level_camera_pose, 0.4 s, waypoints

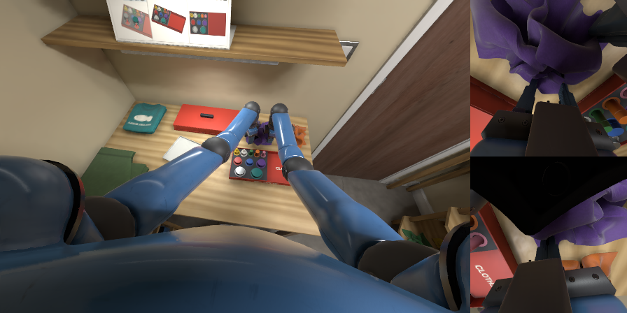R 203 742 545, 0 100 0, 8 0 100, 4. L 80 742 559, 1 100 0, 35 0 -94, 46. Base. Camera 756, 0 86 51, 100 0 0
R551686386500600500508500600004 L520686390501600500535500406046 B500500500

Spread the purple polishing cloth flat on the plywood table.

R551686386500600499508501600007 L520686390501600500535500406040
